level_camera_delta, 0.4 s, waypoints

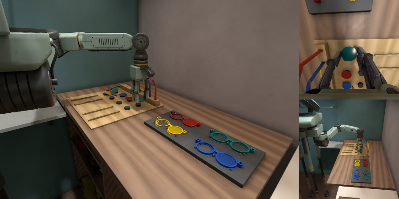R -35 265 688, 0 100 0, -79 0 -61, 45. Base. Camera 1135, 1 37 93, 100 -3 0

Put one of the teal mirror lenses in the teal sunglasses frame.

R617492394500498500496 B500500500
